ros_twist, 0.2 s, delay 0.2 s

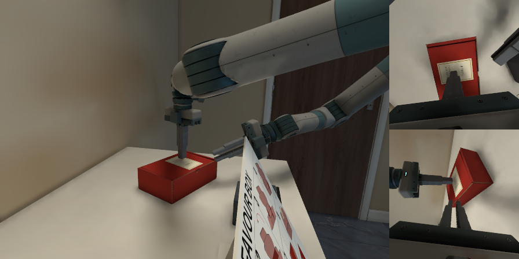R 596 152 119, 59 72 -36, -29 -22 -93, 12. L 718 194 104, 1 0 -100, -100 -2 -1, 0. Base. Camera 160 807 393, 62 -75 -23, -77 -64 2

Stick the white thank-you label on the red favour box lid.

right_twist: {linear: {x: 0.000, y: 0.000, z: 0.000}, angular: {x: 0.00, y: 0.00, z: 0.00}}
right_gripper: {position: 0.012}
left_twist: {linear: {x: -0.009, y: -0.001, z: -0.053}, angular: {x: 0.00, y: 0.00, z: 0.00}}
left_gripper: {position: 0.000}
cmd_vel: {linear: {x: 0.000, y: 0.000}, angular: {z: 0.00}}
